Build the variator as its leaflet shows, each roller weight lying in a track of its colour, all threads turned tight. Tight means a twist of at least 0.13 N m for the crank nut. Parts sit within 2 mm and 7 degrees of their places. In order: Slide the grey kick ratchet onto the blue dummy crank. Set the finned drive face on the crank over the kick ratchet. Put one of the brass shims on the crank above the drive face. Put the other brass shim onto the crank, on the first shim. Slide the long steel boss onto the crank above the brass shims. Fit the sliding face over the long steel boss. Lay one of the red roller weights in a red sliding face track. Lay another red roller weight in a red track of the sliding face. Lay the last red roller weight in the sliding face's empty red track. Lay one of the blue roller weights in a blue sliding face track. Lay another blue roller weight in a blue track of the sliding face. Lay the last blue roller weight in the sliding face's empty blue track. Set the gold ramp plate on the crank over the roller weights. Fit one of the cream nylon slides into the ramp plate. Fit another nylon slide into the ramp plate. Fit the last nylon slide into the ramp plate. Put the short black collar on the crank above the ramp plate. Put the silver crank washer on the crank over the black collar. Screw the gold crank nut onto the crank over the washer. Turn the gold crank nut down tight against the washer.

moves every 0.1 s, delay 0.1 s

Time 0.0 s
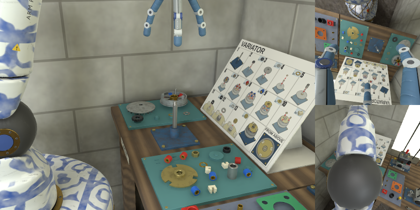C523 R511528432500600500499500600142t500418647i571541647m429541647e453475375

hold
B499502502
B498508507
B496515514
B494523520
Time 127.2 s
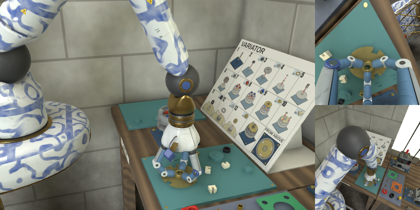C523 R513611401500600500435501576022t500481632i517510632m484509632e473477398

hold
R500498500e500499504
R500495500
R500490502
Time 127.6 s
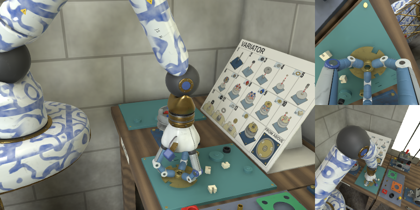C523 R513611401500600500435500576022t500481632i517510632m484509632e473477398

R500484505
R500478513500501500500
R499473525500503501500
R499471535500506501500
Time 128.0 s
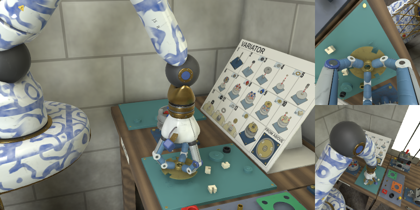C523 R513604404500600500436501577022t500481632i517509632m484509632e469473400

R499470540500509500500
R499470541500510500500
R499470541500511500500
R500471541500511500500
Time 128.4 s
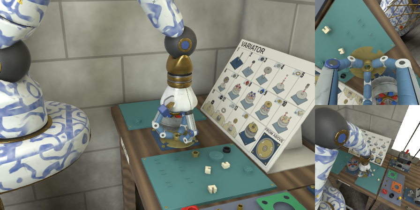C523 R513592420500600499445501584022t500481632i517509632m484509632e461467409

R500471542501511500500
R499472542501510501500
R499475542500510501500
R500482540500511500500
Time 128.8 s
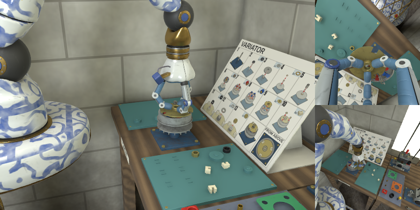C523 R512580438500600499459501591022t500481632i517509632m484509632e454463416

R500492534501511500500
R499501523501509500500
R500508512500506500500
R500509505500503500500
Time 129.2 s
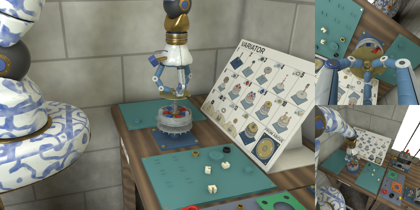C523 R512575452500600499474501596022t500481632i517509632m484509632e454464422

hold
R500500499501500500500
hold
hold
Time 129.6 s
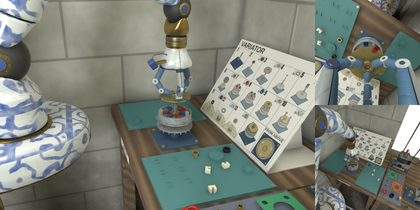C523 R512578453500600499476501597022t500481632i517509632m484509632e455465423

hold
hold
hold
R501504501
R501510501500501500500
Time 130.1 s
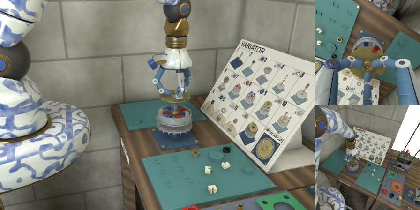C523 R512578453500600500476500597022t500481632i517509632m484509632e455465423

R501513501
R500514500
R500516500
R500517500
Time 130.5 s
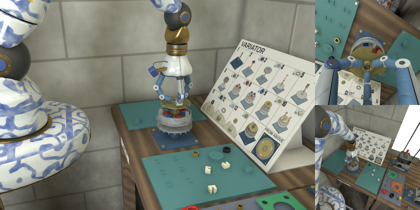C523 R513584454500600500477500597022t500481632i517509632m484509632e458467424

R500514500
R499509500
hold
R500500500
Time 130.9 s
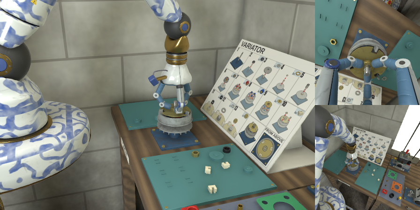C523 R513590454500600500477500597022t500481632i517509632m484509632e462469425

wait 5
Rt500506497i491495495m509495495
Rt500500499i499500500m501500500
Rt500499500i501500500m499500500
Rt500498500i501501500m498501500
Rt500498500i502501500
Rt500497500m498501500
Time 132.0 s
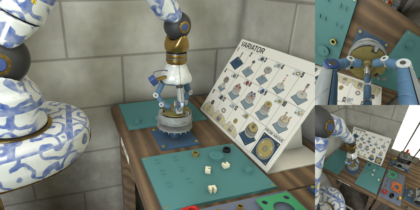C523 R513589454500600500477500597025t500480632i518510633m483510633e462469425

Rt500497500i503502500m497502500
hold
hold
hold
R500498500
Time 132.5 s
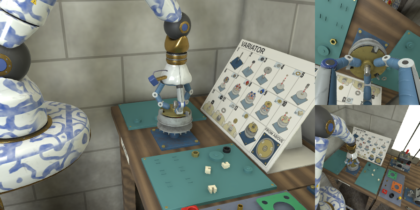C523 R513589454500600500477500597032t500476632i521512632m480512632e462469425

R500493500
R500486500
R500479500t500499500m499500500
R500478500499501500500
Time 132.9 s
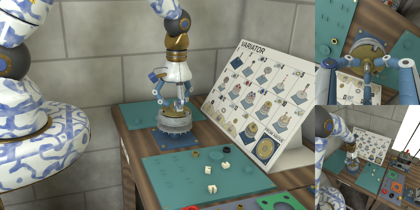C523 R513587454500600500477500597033t500476632i521512632m479512632e460468425

R500482500
R500489500500500500500
R500495499
hold
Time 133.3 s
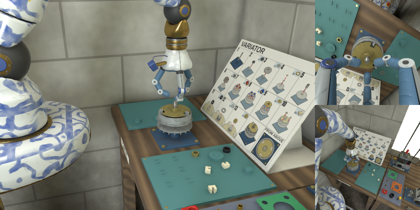C523 R513579454500600499478501597034t500475632i521512632m478512632e456465423

R500500500
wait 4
Rt500498502i502501502m498502502
Rt500487510i512507510m488508510
Rt500470515i530518516m470518516
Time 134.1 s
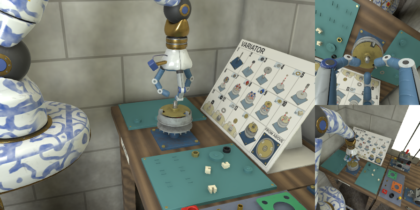C523 R513579454500600499478501597037t500474634i523513634m477513634e456465423

Rt500457513i540523512m460523512
Rt500458504i536521503m464520503
Rt500474499i522513498m478512498
Rt500487498
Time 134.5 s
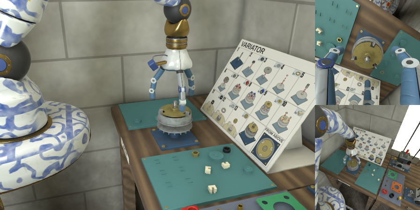C523 R513579454500600499478501597134t500425648i565538648m435538648e456465423

Rt500496499
hold
R500496499500501500500t500508500i495497500m505497500
R501490497500502500500t500512500i490494500m510494500
R504488491500505500500t500511500i490494500m510495500
